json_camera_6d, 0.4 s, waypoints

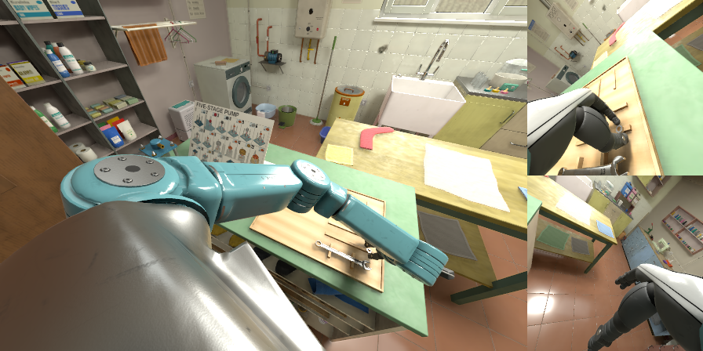R 536 394 51, 0 71 70, 92 -27 28, 96, tips 15 -12 123, 21 106 124, 4 106 125. L 343 241 570, 0 71 70, -8 70 -71, 10, tips 15 -29 124, 15 -65 126, 6 -43 74. Base. Head 53 45. Camera 1458, 0 -71 -70
{"right": {"position": [0.536, 0.394, 0.051], "rotation": [-0.391, -0.644, 0.657, 0.920, -0.272, 0.280], "gripper": 0.096, "thumb": [0.015, -0.012, 0.123], "index": [0.021, 0.106, 0.124], "middle": [0.004, 0.106, 0.125]}, "left": {"position": [0.343, 0.241, 0.570], "rotation": [0.996, 0.060, -0.059, -0.084, 0.699, -0.711], "gripper": 0.010, "thumb": [0.015, -0.029, 0.124], "index": [0.015, -0.065, 0.126], "middle": [0.006, -0.043, 0.074]}, "base": [0.000, 0.000, 0.000], "head": [0.922, 0.779]}

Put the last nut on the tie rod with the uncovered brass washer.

{"right": {"position": [0.535, 0.394, 0.051], "rotation": [-0.391, -0.645, 0.657, 0.920, -0.272, 0.280], "gripper": 0.096, "thumb": [0.015, -0.012, 0.123], "index": [0.021, 0.106, 0.124], "middle": [0.004, 0.106, 0.125]}, "left": {"position": [0.343, 0.241, 0.570], "rotation": [0.996, 0.060, -0.059, -0.084, 0.699, -0.711], "gripper": 0.000, "thumb": [0.015, -0.036, 0.125], "index": [0.016, -0.056, 0.126], "middle": [0.006, -0.043, 0.075]}, "base": [0.000, 0.000, 0.000], "head": [0.922, 0.779]}
